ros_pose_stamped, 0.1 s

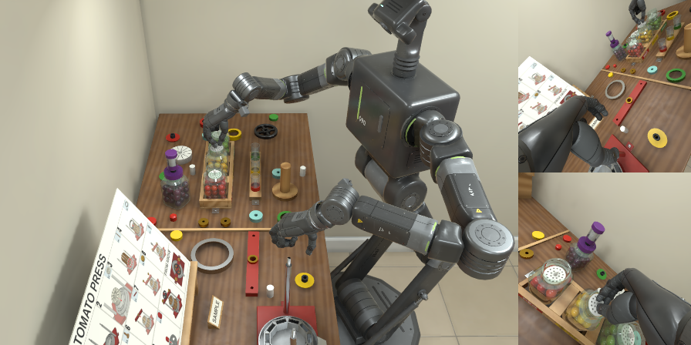R 429 -337 151, 0 0 -100, 97 -24 0, 0, tips 15 39 125, 23 54 125, 6 53 125, -10 41 62, -22 40 56. L 398 230 206, 0 -1 -100, -70 72 -1, 60, tips 15 -9 124, 24 -85 125, 6 -85 125, -10 -40 66, -21 -39 59. Base. Camera 811 1061 1191, -28 -73 -63, -94 35 0
right_pose: {position: {x: 0.4289, y: -0.3369, z: 0.1510}, orientation: {x: -0.787, y: -0.617, z: 0.001, w: 0.000}}
right_gripper: {position: 0.0000}
right_thumb: {thumb_x: 0.0150, thumb_y: 0.0390, thumb_z: 0.1246}
right_index: {index_x: 0.0234, index_y: 0.0539, index_z: 0.1253}
right_middle: {middle_x: 0.0061, middle_y: 0.0532, middle_z: 0.1254}
right_ring: {ring_x: -0.0103, ring_y: 0.0412, ring_z: 0.0617}
right_little: {little_x: -0.0216, little_y: 0.0402, little_z: 0.0557}
left_pose: {position: {x: 0.3975, y: 0.2300, z: 0.2065}, orientation: {x: 0.376, y: -0.926, z: 0.003, w: 0.001}}
left_gripper: {position: 0.0604}
left_thumb: {thumb_x: 0.0150, thumb_y: -0.0094, thumb_z: 0.1244}
left_index: {index_x: 0.0239, index_y: -0.0849, index_z: 0.1249}
left_middle: {middle_x: 0.0063, middle_y: -0.0845, middle_z: 0.1252}
left_ring: {ring_x: -0.0100, ring_y: -0.0404, ring_z: 0.0657}
left_little: {little_x: -0.0211, little_y: -0.0391, little_z: 0.0593}
base: {forward: 0.0000, left: 0.0000, turn_left: 0.000}

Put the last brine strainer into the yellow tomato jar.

right_pose: {position: {x: 0.4282, y: -0.3366, z: 0.1402}, orientation: {x: -0.787, y: -0.617, z: 0.001, w: 0.000}}
right_thumb: {thumb_x: 0.0150, thumb_y: 0.0426, thumb_z: 0.1236}
right_index: {index_x: 0.0230, index_y: 0.0520, index_z: 0.1246}
right_middle: {middle_x: 0.0060, middle_y: 0.0509, middle_z: 0.1244}
right_ring: {ring_x: -0.0105, ring_y: 0.0415, ring_z: 0.0617}
right_little: {little_x: -0.0212, little_y: 0.0402, little_z: 0.0556}
left_pose: {position: {x: 0.3976, y: 0.2300, z: 0.2065}, orientation: {x: 0.376, y: -0.926, z: 0.003, w: 0.000}}
left_gripper: {position: 0.0602}
left_thumb: {thumb_x: 0.0150, thumb_y: -0.0093, thumb_z: 0.1243}
left_index: {index_x: 0.0240, index_y: -0.0855, index_z: 0.1252}
left_middle: {middle_x: 0.0063, middle_y: -0.0843, middle_z: 0.1252}
left_ring: {ring_x: -0.0101, ring_y: -0.0401, ring_z: 0.0655}
left_little: {little_x: -0.0205, little_y: -0.0386, little_z: 0.0589}
